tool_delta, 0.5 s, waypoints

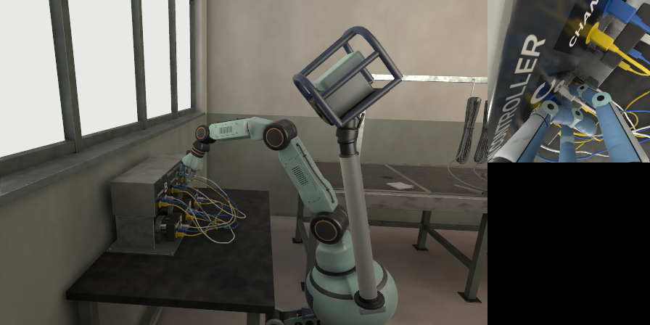R -263 423 1294, -44 90 2, 90 44 -4, 19, tips 0 28 102, 12 2 148, -11 3 148. Base. Camera 599, 1 24 97, 100 -3 0

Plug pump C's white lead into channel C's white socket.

R500500500500500500516t500500501i509507500m491507499 B500500500
